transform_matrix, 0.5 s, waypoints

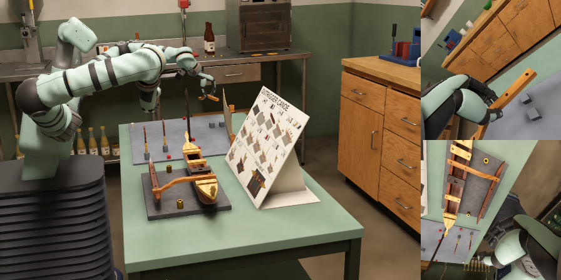R 403 -385 319, 31 93 -20, -42 -5 -90, 20, tips 13 23 105, 20 55 105, 5 56 105. L 682 300 152, 0 0 -100, -96 -27 0, 10, tips 12 -29 105, 20 -51 105, 5 -51 106. Base. Camera 311 -1681 626, 17 93 -32, 98 -20 -5
right matrix: 0.849 -0.424 0.314 0.403 -0.368 -0.051 0.928 -0.385 -0.378 -0.904 -0.199 0.319; gripper: 0.020; thumb: 0.013 0.023 0.105; index: 0.020 0.055 0.105; middle: 0.005 0.056 0.105
left matrix: 0.265 -0.964 0.004 0.682 -0.964 -0.265 -0.002 0.300 0.003 -0.003 -1.000 0.152; gripper: 0.010; thumb: 0.012 -0.029 0.105; index: 0.020 -0.051 0.105; middle: 0.005 -0.051 0.106
base: 0.000 0.000 0.000

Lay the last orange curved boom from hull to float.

right matrix: 0.849 -0.424 0.314 0.404 -0.369 -0.051 0.928 -0.385 -0.378 -0.904 -0.200 0.318
left matrix: 0.548 -0.836 0.004 0.664 -0.836 -0.548 0.010 0.226 -0.006 -0.009 -1.000 0.235; gripper: 0.000; thumb: 0.013 -0.036 0.103; index: 0.019 -0.046 0.104; middle: 0.005 -0.047 0.104
